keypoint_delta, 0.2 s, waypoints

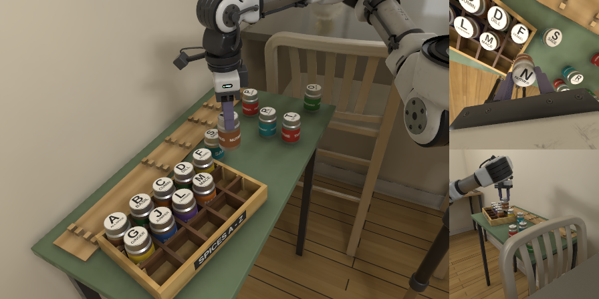R -19 399 613, 1 100 1, -10 -1 100, 43. Base. Camera 585, -4 62 78, 100 7 0

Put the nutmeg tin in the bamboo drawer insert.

R486506470497500507500501489 B500500500
